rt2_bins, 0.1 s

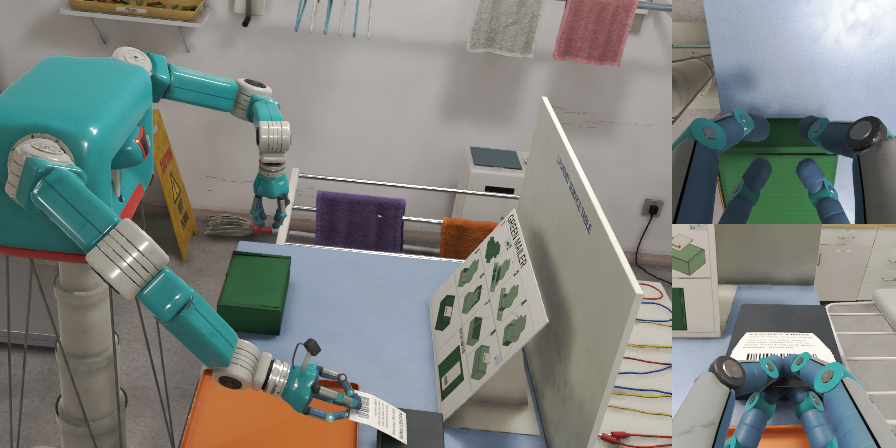R 625 -444 121, 97 -3 -26, -20 -72 -67, 1, tips 0 -7 122, 6 0 124, 0 7 123, -7 0 123. L 403 142 136, 0 2 -100, 70 71 1, 30, tips 0 22 123, 22 0 123, 0 -21 123, -21 0 123. Base. Camera 574 -1538 1087, -1 87 -49, 99 6 9

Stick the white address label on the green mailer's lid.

0 124 128 132 128 128 128 255 128 128 128 128 128 128 128 128 128 128 128 128 128 128 128 128 128 128 195 128 128 128 128 128 128 128 128 128 128 128 128 128 128 128
